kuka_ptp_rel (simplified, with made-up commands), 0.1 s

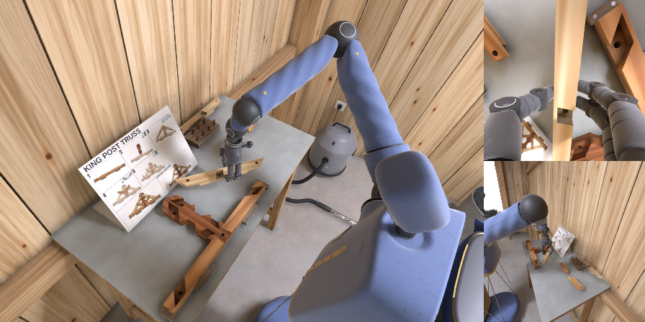R joints 124 29 -116 123 -69 15 29, 649 -101 95, 10 -4 -99, -87 48 -10, 29, tips 0 -25 176, 15 26 178, -15 27 178. Torso joints 648. Base. Camera 191 523 1024, 36 -56 -74, -78 -62 10

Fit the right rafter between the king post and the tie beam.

PTP_REL {A1 -0.12, A2 -1.68, A3 0.91, A4 0.72, A5 0.15, A6 -0.05, A7 4.52}
GRIP(14.8)
SET_torso({t1 -1.1})
